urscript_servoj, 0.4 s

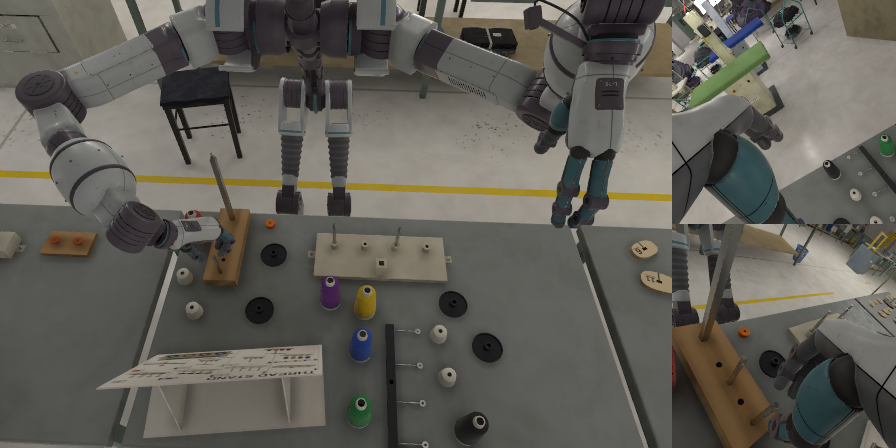R joints 111 57 -90 103 121 -78 -80, 615 -214 909, -2 -1 -100, -51 86 0, 29, tips 21 33 153, 33 83 154, 9 83 154. L joints 118 52 -35 88 66 -111 20, 740 443 1368, 0 0 -100, -100 0 0, 119, tips 21 14 152, 30 -130 154, 6 -130 154. Torso joints 412. Base. Camera 1183 134 1850, -58 -2 -81, -5 100 0
servoj([1.9435, 0.9931, -1.5639, 1.7923, 2.1182, -1.3563, -1.4034]) # right
rq_move(192) # right
set_thumb([0.021, 0.033, 0.153]) # right
set_index([0.033, 0.083, 0.154]) # right
set_middle([0.009, 0.083, 0.154]) # right
servoj([2.0605, 0.9143, -0.6114, 1.5347, 1.1455, -1.9305, 0.3537]) # left
rq_move(0) # left
set_thumb([0.021, 0.014, 0.152]) # left
set_index([0.030, -0.130, 0.154]) # left
set_middle([0.006, -0.130, 0.154]) # left
set_torso([0.412])
set_base([0.000, 0.000, 0.0000])

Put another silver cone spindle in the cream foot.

servoj([1.8948, 0.9893, -1.5749, 1.7820, 2.0880, -1.3186, -1.4343]) # right
set_middle([0.009, 0.082, 0.154]) # right
servoj([2.0601, 0.9147, -0.6112, 1.5363, 1.1458, -1.9309, 0.3544]) # left
set_base([0.000, 0.000, 0.0003])
